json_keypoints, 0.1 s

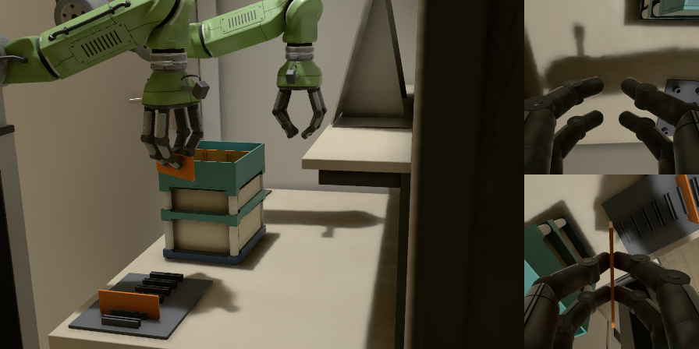R 410 -100 216, 0 0 -100, -49 -87 0, 0, tips 18 -6 146, 18 7 146, -18 6 146, -18 -6 146. L 568 226 210, 0 0 -100, -100 7 0, 15, tips 19 16 146, 18 -15 146, -18 -16 146, -18 16 146. Base. Camera 794 -1053 447, -23 94 -25, 97 23 -2
{"right": {"points": [409.9, -99.9, 336.4, 414.7, -91.5, 216.4, 404.8, -108.9, 216.5], "thumb": [18.3, -5.6, 146.1], "index": [18.4, 6.5, 146.4], "middle": [-18.4, 6.4, 145.9], "ring": [-18.4, -5.9, 145.6]}, "left": {"points": [568.3, 226.2, 329.7, 550.7, 227.6, 209.8, 585.5, 225.0, 209.7], "thumb": [18.6, 15.6, 146.3], "index": [18.4, -15.3, 146.3], "middle": [-18.4, -15.6, 146.5], "ring": [-18.4, 15.5, 146.3]}, "base": [0.0, 0.0, 0.000]}

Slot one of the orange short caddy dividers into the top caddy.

{"right": {"points": [417.9, -80.6, 355.8, 423.1, -72.6, 235.8, 410.2, -88.1, 235.9], "thumb": [18.3, 20.6, 129.5], "index": [18.4, -30.8, 119.0], "middle": [-18.4, -29.0, 120.7], "ring": [-18.4, 29.3, 120.4]}, "left": {"points": [568.4, 226.1, 329.7, 550.5, 227.5, 209.8, 585.8, 224.8, 209.7], "thumb": [18.6, 16.4, 146.2], "index": [18.4, -15.1, 145.8], "middle": [-18.4, -15.9, 146.7], "ring": [-18.4, 15.4, 146.2]}}
